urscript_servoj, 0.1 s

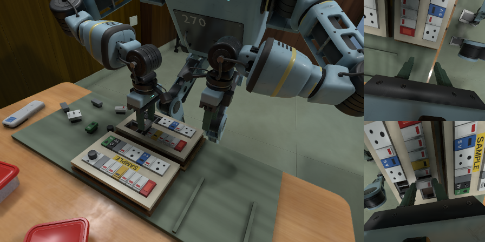R joints 109 20 -95 104 68 -83 -3, 453 -36 97, 0 0 -100, 100 0 0, 42. L joints 99 43 -81 131 65 -95 -5, 388 153 144, 0 0 -100, -100 0 0, 52. Torso joints 181. Base. Camera 869 272 519, -72 -31 -62, -47 88 9
servoj([1.9105, 0.3494, -1.6599, 1.8226, 1.1878, -1.4546, -0.0573]) # right
rq_move(158) # right
servoj([1.7329, 0.7492, -1.4114, 2.2881, 1.1350, -1.6607, -0.0864]) # left
rq_move(135) # left
set_torso([0.181])
set_base([0.000, 0.000, 0.0000])

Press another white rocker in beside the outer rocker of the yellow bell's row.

servoj([1.8947, 0.3467, -1.6690, 1.8079, 1.1696, -1.4395, -0.0639]) # right
rq_move(184) # right
